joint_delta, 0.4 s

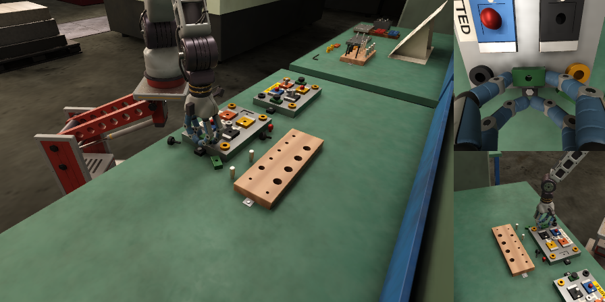R joints 65 28 121 1 31 -30, 474 -420 45, 0 1 -100, 81 -59 0, 41, tips 18 -29 147, 18 28 147, -18 7 141, -18 -8 141. Torso joints 414. Base. Camera 553 -1070 503, -1 79 -61, 100 3 2

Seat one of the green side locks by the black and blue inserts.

R499482496497523503510t500495500i500508500m500509502r500491502 B500500500
